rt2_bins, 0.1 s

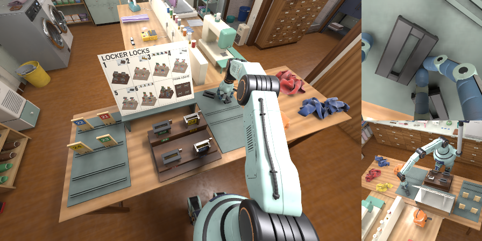R 644 -172 26, -1 0 -100, -19 98 0, 47, tips 0 -73 147, 10 5 146, -10 6 147. Base. Camera 43 200 715, 55 -8 -83, -14 -99 0

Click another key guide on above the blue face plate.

0 128 128 128 128 128 128 188 128 135 129 123 126 126 133 125 126 128 128 128
